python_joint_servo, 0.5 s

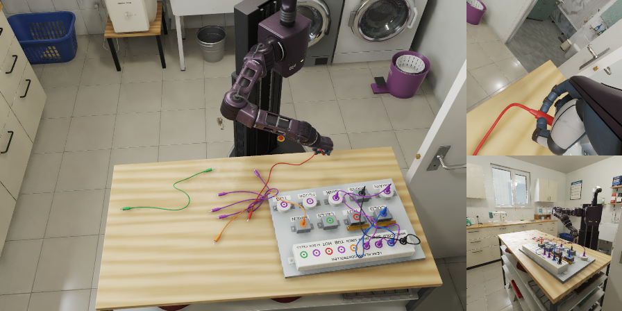R joints 104 70 -117 108 112 -39 -37, 467 -219 84, 7 3 -100, 48 88 6, 1, tips 14 29 90, 17 48 92, 5 38 52, -8 37 47, -18 35 43. Torso joints 674. Base. Camera 1010 -1160 1427, -46 40 -79, 68 73 -3
arm.servo_j([1.817, 1.214, -2.048, 1.883, 1.954, -0.679, -0.654])
arm.gripper.move(0.001)
arm.move_thumb(0.014, 0.029, 0.090)
arm.move_index(0.017, 0.048, 0.092)
arm.move_middle(0.005, 0.038, 0.052)
arm.move_ring(-0.008, 0.037, 0.047)
arm.move_little(-0.018, 0.035, 0.043)
torso.move(0.674)
base.move(0.000, 0.000, 0.000)

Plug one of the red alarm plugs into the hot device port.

arm.servo_j([1.649, 1.092, -1.990, 1.694, 2.147, -0.735, -1.215])
arm.gripper.move(0.000)
arm.move_thumb(0.015, 0.036, 0.087)
arm.move_index(0.017, 0.040, 0.087)
arm.move_middle(0.005, 0.038, 0.053)
arm.move_ring(-0.009, 0.036, 0.047)
torso.move(0.673)
